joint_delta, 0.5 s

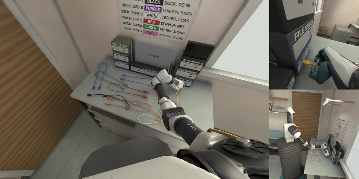R joints 32 9 49 -39 -85 137, 517 -467 829, 34 -32 -88, -62 -78 4, 7, tips 18 31 107, 18 63 108, 6 44 74, -10 41 66, -22 39 60. Torso joints 396. Base. Head -13 52. Camera 70 -20 1490, 58 -13 -80, -22 -98 0

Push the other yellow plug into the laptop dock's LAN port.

R443493645482398507504t500497500i500503500m500500500r500499500l500500499 E500500
